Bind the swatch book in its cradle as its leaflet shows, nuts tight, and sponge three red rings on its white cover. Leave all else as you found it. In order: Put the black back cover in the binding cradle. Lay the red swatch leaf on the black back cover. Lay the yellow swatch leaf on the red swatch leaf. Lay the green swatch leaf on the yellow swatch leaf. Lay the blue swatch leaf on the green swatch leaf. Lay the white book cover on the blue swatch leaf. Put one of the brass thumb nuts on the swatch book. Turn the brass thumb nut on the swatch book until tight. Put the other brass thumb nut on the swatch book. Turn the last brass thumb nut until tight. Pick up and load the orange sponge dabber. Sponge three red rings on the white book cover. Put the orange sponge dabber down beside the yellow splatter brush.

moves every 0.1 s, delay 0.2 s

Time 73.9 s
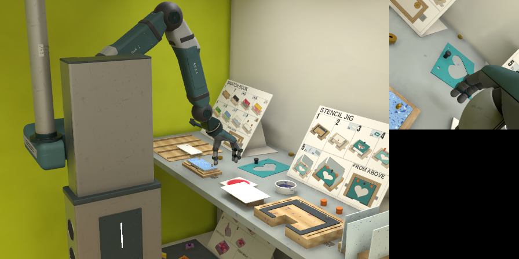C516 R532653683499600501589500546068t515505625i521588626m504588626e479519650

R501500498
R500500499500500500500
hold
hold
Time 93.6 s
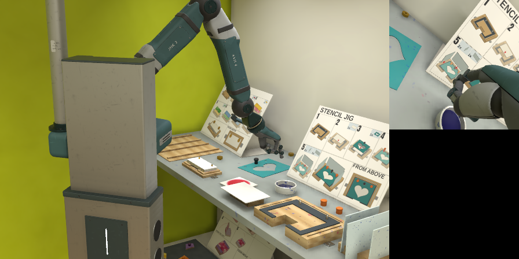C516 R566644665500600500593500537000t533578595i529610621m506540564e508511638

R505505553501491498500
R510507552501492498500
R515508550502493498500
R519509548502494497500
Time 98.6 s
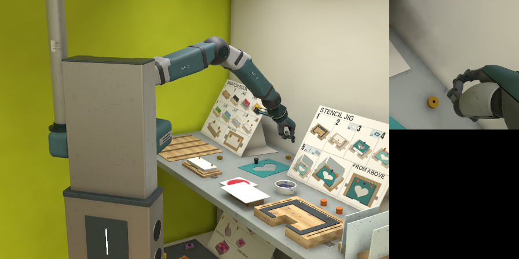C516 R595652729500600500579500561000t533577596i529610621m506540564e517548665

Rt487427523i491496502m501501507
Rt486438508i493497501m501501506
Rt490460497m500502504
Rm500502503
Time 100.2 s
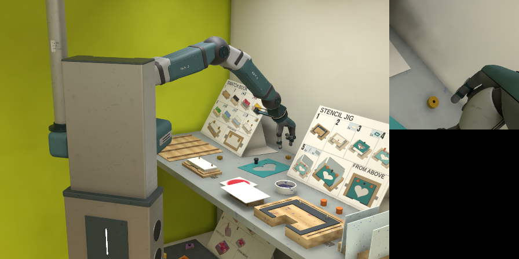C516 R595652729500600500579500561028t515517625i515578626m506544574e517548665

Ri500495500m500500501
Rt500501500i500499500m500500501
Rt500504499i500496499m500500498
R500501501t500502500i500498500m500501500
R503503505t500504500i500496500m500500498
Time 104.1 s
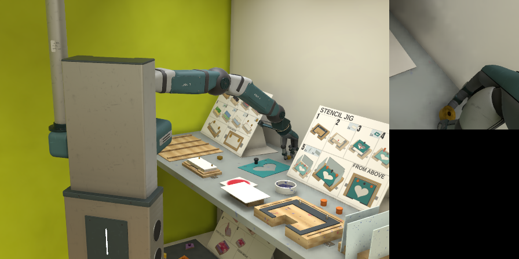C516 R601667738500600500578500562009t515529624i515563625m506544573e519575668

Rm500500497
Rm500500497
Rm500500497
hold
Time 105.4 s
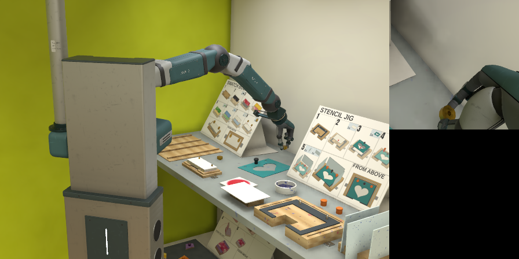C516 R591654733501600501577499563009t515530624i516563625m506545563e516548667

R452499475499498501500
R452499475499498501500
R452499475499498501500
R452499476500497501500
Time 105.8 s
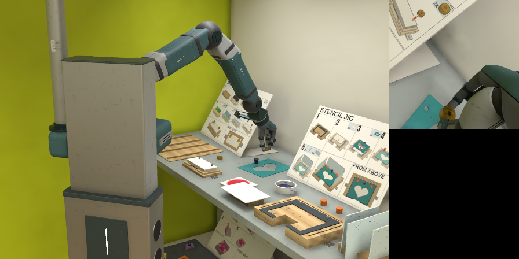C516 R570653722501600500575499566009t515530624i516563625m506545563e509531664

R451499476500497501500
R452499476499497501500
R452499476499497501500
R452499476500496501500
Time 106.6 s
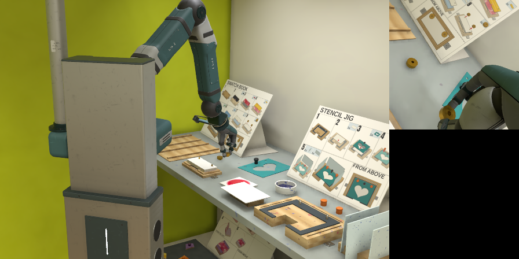C516 R528652700500600500569500573009t515530624i516563625m506545563e495514661

R479500490500498500500
R491500497
hold
hold
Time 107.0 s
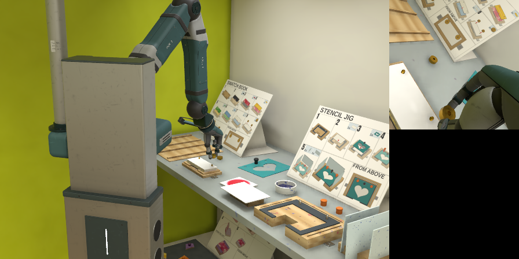C516 R518651695500600500566500575009t515530624i516563625m506545563e492512661

hold
R499508502
R498515504500499501500
R499515503
R500511501
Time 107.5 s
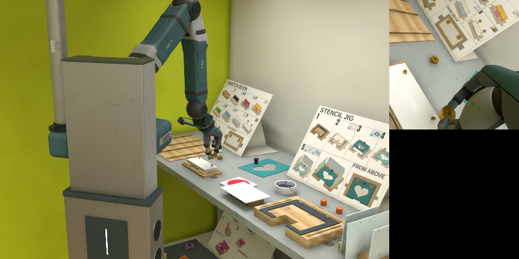C516 R518654696500600500566500575009t515530624i516563625m506545563e494515663

R500506500
R500502500
hold
hold
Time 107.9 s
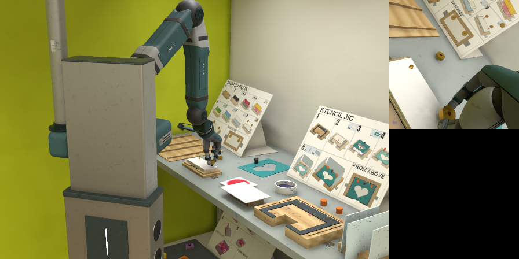C516 R518658697500600500566501576009t515530624i516563625m506545563e495517665

R500500499500500499500
R501501499
R500502500
R500502500
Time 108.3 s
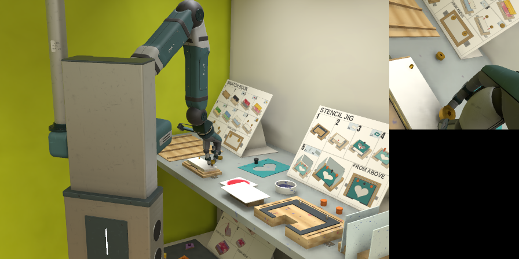C516 R518658696500600500565500576009t515530624i516563625m506545563e496518665

R500502500
R500502500
R500502500
hold
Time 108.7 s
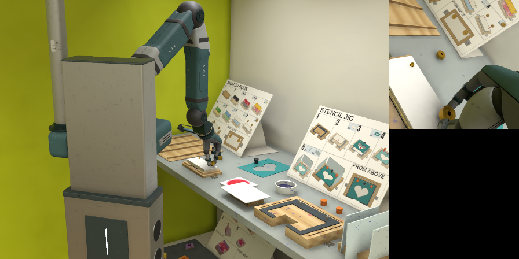C516 R518659696500600500565500576009t515530624i516563625m506545563e496519666

R500500500500500500500
hold
Rm500500501
Rt500500499i500500499m500500502
Rt499495500i500505500m500500503
Rt496496500i504504500
Rt490499500i509501500m500500502
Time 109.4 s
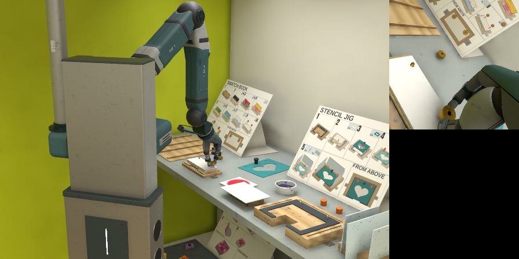C516 R518659696500600500565500576011t515528624i516565625m506545564e496519666

Rt486504500i513496500m500500502
Rt487507500i512493500
Rt494508500i506492500m500500502
Rt503510500i499490499
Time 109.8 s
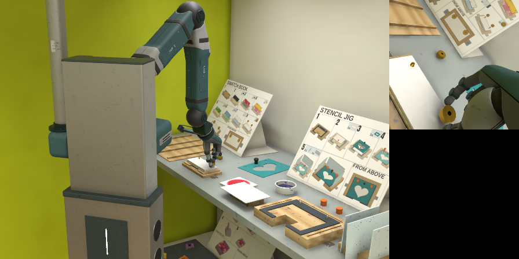C516 R518659696500600500565500576010t502529624i529564625m506545567e496519666

Rt509512499i494488497
Rt511508499i493491497
Rm500500501
Rt510506499
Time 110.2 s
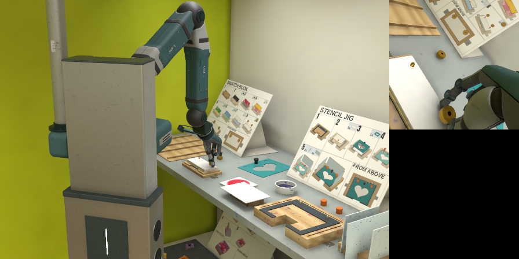C516 R518659696500600500565500576000t503536624i528557625m506545568e496519666

Rt510507499i495493497
Rt511508498i494493497
Rt512508497i494492496
Rt512510496i494491496
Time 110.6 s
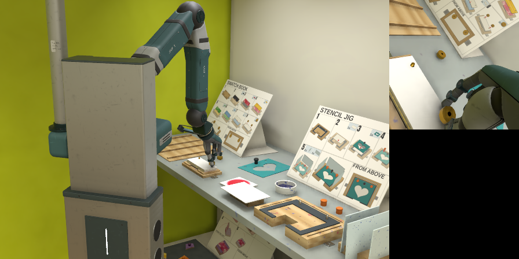C516 R518659696500600500565500576004t506533625i524560625m506545569e496519666

Rt511511496i495490496
Rt510512496
Rt505501500i497501500
Rt503499500i498503500
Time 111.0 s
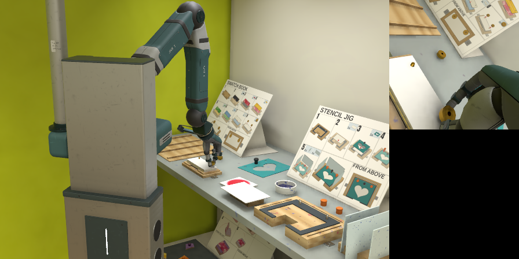C516 R518659696500600500565500576009t514529624i517562625m506545569e496519666

Rt502496500i499505500
Rt499497500i501504500
Rt493499500i507502500
Rt486503500i512497500
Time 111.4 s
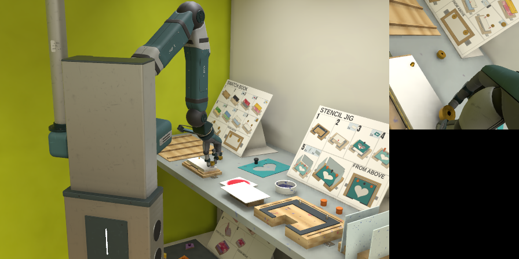C516 R518659696500600500565500576015t517526625i515566625m506545569e496519666

Rt484507500i514493500
Rt490508499i510492499
Rt499510499i502491499
Rt507512499i495489498
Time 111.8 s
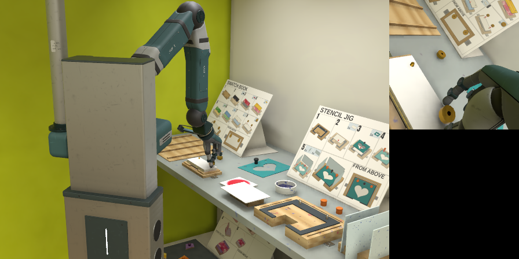C516 R518659696500600500565500576007t500531625i530561625m506545569e496519666

Rt510512499i493488497
Rt510507499i494492497
hold
R500501500t510506498i494492496
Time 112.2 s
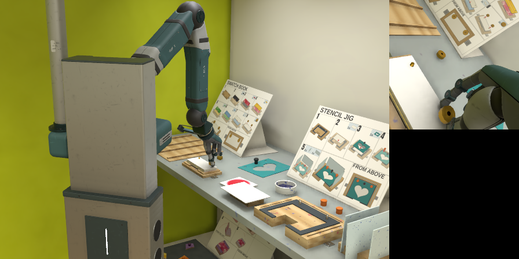C516 R518659696500600500565500576001t503536625i528558625m506545569e496519666

Rt511507498i494492496
Rt512508497i494492496
Rt512509497i494491496
Rt512510497i494491497
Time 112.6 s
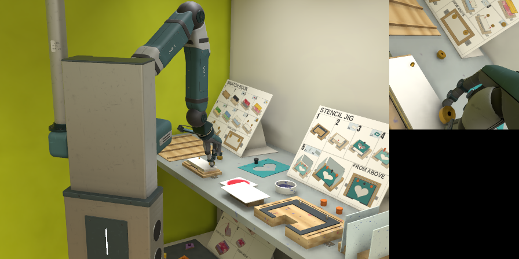C516 R518659697500600500565500576005t506532624i524560625m506545569e496519666

Rt511512497i495490497
hold
Rt505500500i498501500
Rt503496500i498504500
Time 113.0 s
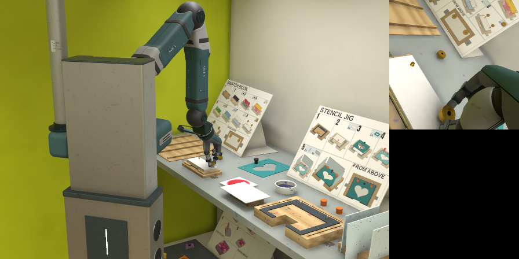C516 R518659696500600500565500576009t514529625i516563625m506545569e496519666

Rt502496499i500505499
Rt496498499i504503499
Rt489501500i511499500
Rt485506500i514495500
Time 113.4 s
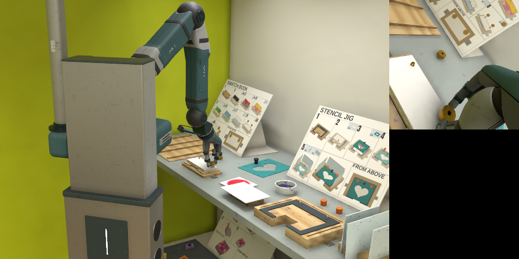C516 R518659696500600500565500576015t515526624i516567625m506545569e496519666

Rt487508500i512493500
Rt495509499i505492499
Rt504511499i498490498
Rt509512499i493488497
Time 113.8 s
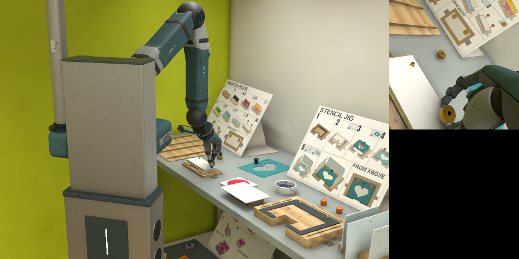C516 R518659696500600500565500576005t500532624i531561625m506545569e496519666

Rt511507500i494491498
hold
Rt511506499i495492497
Rt511507498i494492496
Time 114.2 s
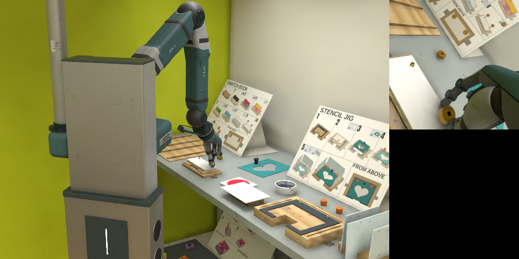C516 R518659696500600500565500576001t503535625i528558625m506545569e496519666

Rt512508497i493492496
Rt512509497i493491496
Rt512510497
Rt511511496i495489496
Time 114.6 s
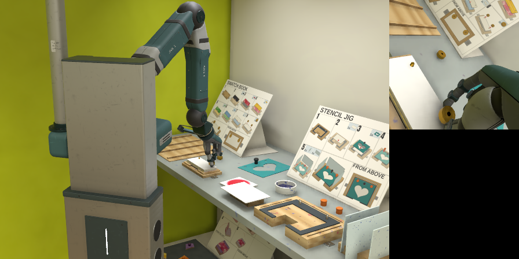C516 R518659697500600500565500576007t508531624i522562625m506545569e496519666

Rt510512496
Rt505500500i497501500
Rt503498500i499504500
Rt502496500i500505500
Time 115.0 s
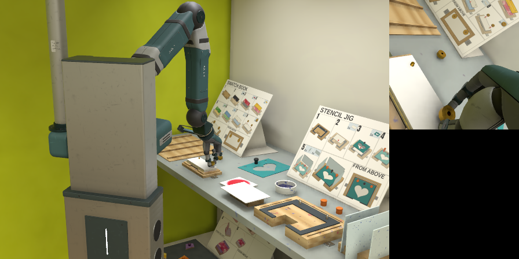C516 R518660696500600500565500576010t515529624i515563625m506545569e496519666

Rt498497500i502504500
Rt491500499i508501500
Rt485504500i513496500
Rt485507500i514493500
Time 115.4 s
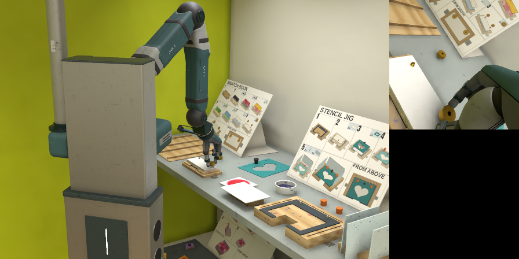C516 R518659696500600500565500576015t514526624i518567625m506545569e496519666

Rt492508500i508492500
Rt501510499i500491499
Rt508512498i494489497
Rt509511498i493488496
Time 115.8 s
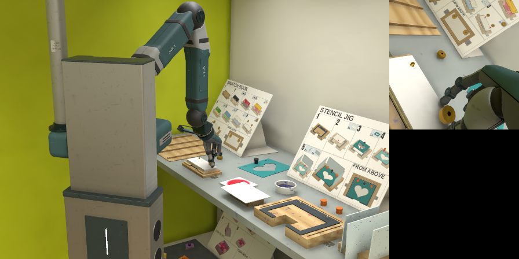C516 R518659696500600500565500576003t501534624i530559625m506545569e496519666

Rt510506499i495492497
Ri495492497
Rt511506499i495493497
Rt511507498i494493496
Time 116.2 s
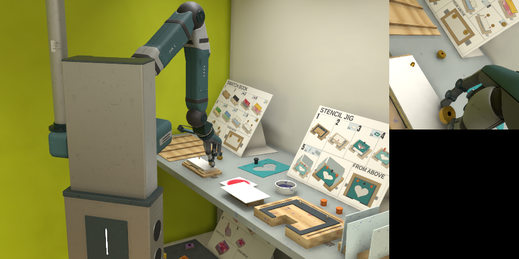C516 R518659696500600500565500576001t504535624i527558625m506545569e496519666

Rt512508497i494492496
Rt512509497i494492496
Rt511510497i494491497
Rt511512497
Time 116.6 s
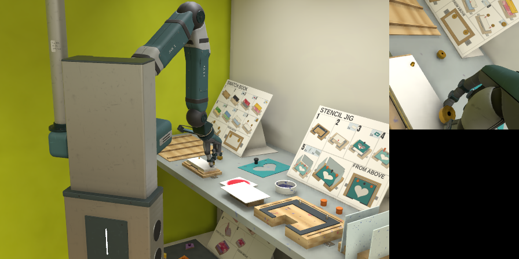C516 R518660696500600500565500576007t509531624i522561625m506545569e496519666

hold
Rt504499500i498502500
Rt502496500i498505500
Rt500496500i500505500
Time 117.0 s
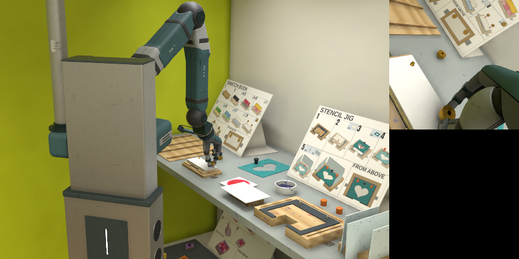C516 R518659696500600500565500576009t515529625i516563625m506545569e496519666

Rt494498500i505502500
Rt488502500i512498500
Rt485506500i515494500
Rt489508499i511492499
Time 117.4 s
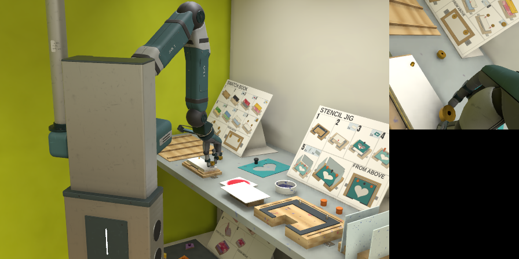C516 R518659696500600500565500576014t511526625i520567625m506545569e496519666

Rt497509499i503491499
Rt505511499i496489498
Rt509512499i493488497
Rt510507499i494491497
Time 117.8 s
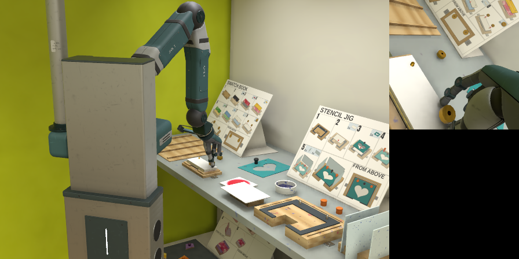C516 R518659696500600500565500576001t502535624i530558625m506545569e496519666

Ri495492497
Rt510506499i494492497
Rt511507498
Rt512508497i494492496
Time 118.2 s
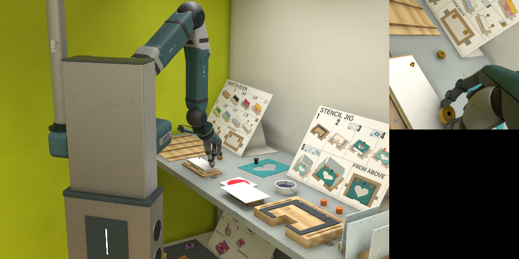C516 R518659697500600500565500576002t504534624i527558625m506545569e496519666

Rt512509497i494492496
Rt512510497i493491496
Rt511512496
Rt510513496
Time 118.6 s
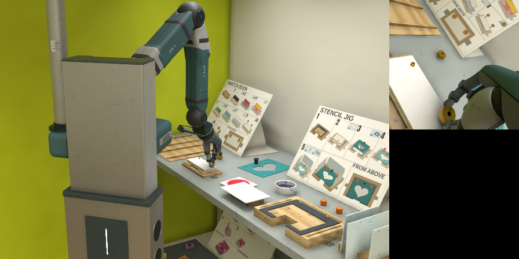C516 R518659696500600500565500576008t510530625i520562625m506545569e496519666

Rt505500500i498501500
Rt504497500i499504500
Rt502497500i499505500
Rt498498499i503503499
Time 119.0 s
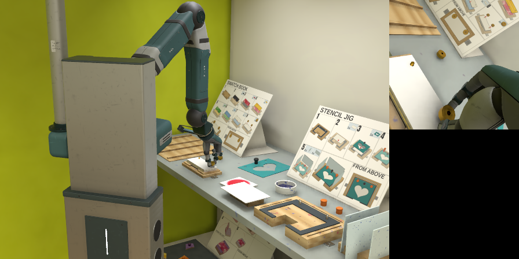C516 R518659696500600500565500576012t515527625i515564625m506545569e496519666

Rt490501500i509500500
Rt485505500i514496500
Rt485507500i513493500
Rt493509499i506492499
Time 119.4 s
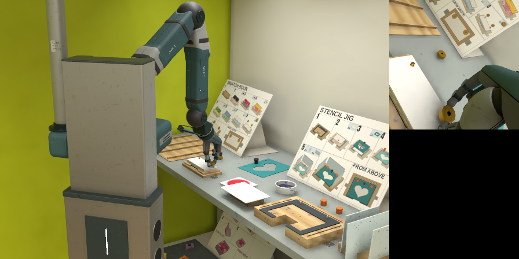C516 R518659696500600500565500576013t508527625i524566625m506545569e496519666

Rt502510499i498490498
Rt509512499i494488498
Rt511508500i494491498
hold
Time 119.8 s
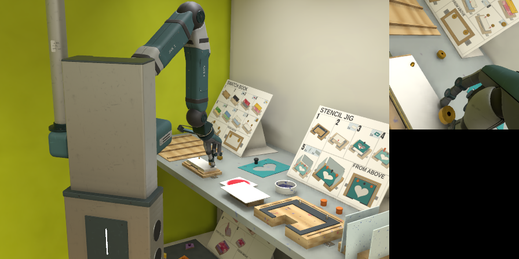C516 R518659696500600500565500576001t502535624i529558625m506545569e496519666

Rt511507499i495492497
Rt511507498i494492496
Rt512507498i494492496
Rt513508497i494492496
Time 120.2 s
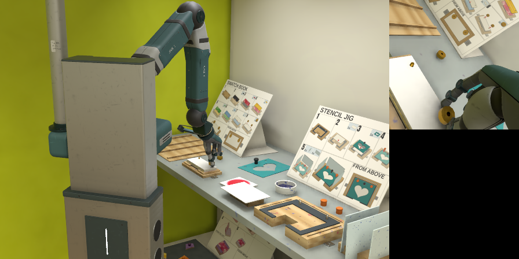C516 R518659697500600500565500576003t504534624i526559626m506545569e496519666

Rt512509497i494491496
Rt512511496i495490496
Rt511512496i496489496
Rt507500500i497501500
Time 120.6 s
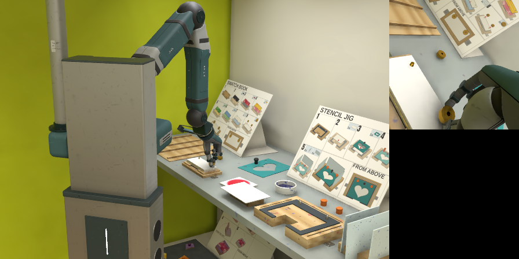C516 R518659696500600500565500576008t510530624i518562625m506545569e496519666

Rt505498500i498503500
Rt504496500i499505500
Rt501497500i502504500
Rt494499500i507502500
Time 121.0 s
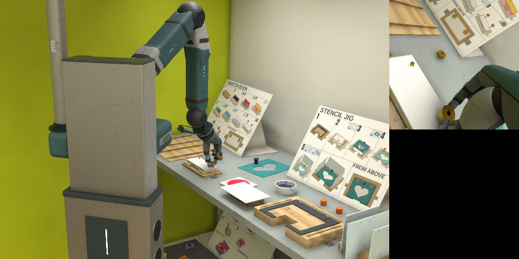C516 R518659696500600500565500576013t515527624i515565625m506545569e496519666

Rt487503500i513497500
Rt485507500i514493500
Rt489508500i509492500
Rt498510499i501491499
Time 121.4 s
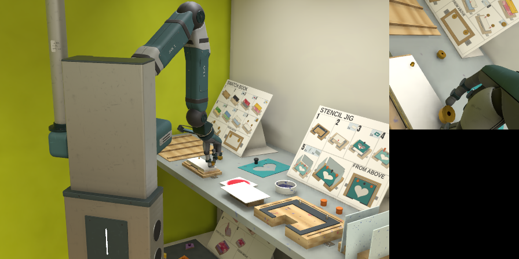C516 R518659696500600500565500576011t504528625i527565625m506545569e496519666

Rt506511499i495489498
Rt510512498i493488496
Rt511506499i495491497
Ri495492497
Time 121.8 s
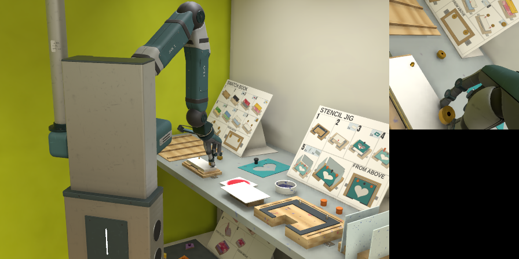C516 R518659697500600500565500576000t502536624i529558625m506545569e496519666

Rt511506499i494492497
Rt511507498i494492496
Rt511508498i493492496
Rt512509497i494491496
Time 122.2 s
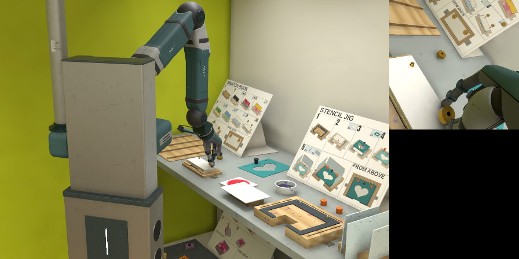C516 R518659697500600500565500576004t506533625i525560626m506545569e496519666

Ri494490496
Rt510512496
R500500500
Rt504499499i499502500
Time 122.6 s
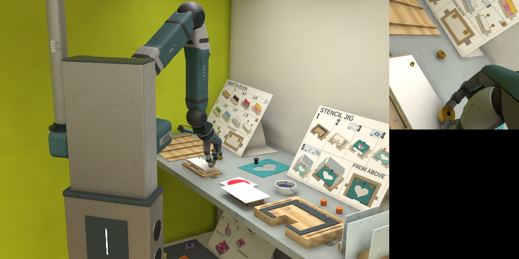C516 R518659696500600500565500576009t513529625i517562625m506545569e496519666

Rt503496500i499505500
Rt501496500i499505500
Rt496498500i504503500
Rt488501500i510499500
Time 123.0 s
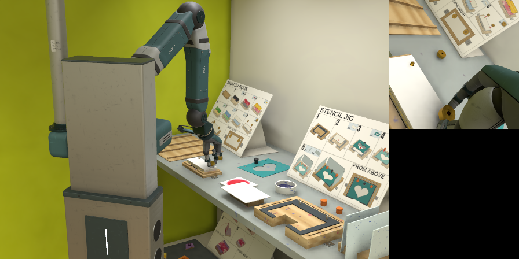C516 R518660696500600500565500576014t517526624i515566625m506545569e496519666

Rt485506500i514495500
Rt487507500i513493500
Rt495509499i505492499
Rt504511499i498490498
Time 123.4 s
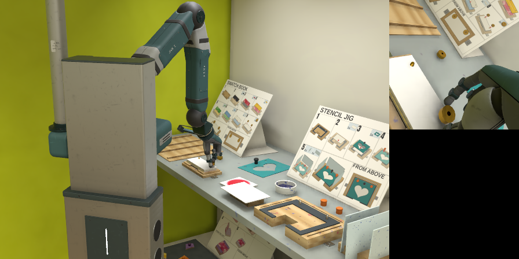C516 R518659696500600500565500576009t502530625i529563625m506545569e496519666

Rt509512499i493488497
Rt510507500
Rt510506499i495492497
Ri495492497
